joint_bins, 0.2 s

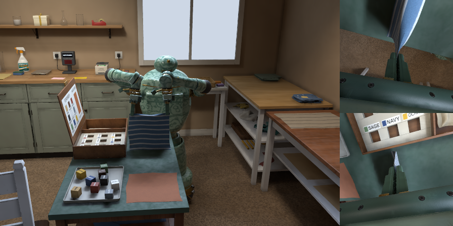R joints 143 23 -111 76 -106 111 -86, 636 -170 216, 15 -12 -98, -98 -14 -14, 3. L joints 127 11 -83 72 143 -129 27, 608 41 214, 13 2 -99, -98 -14 -13, 3. Torso joints 143. Base. Camera 2358 131 834, -94 -4 -33, -5 100 1

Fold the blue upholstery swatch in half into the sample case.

140 136 132 140 129 131 131 14 142 129 126 135 137 126 137 12 128 128 128 128
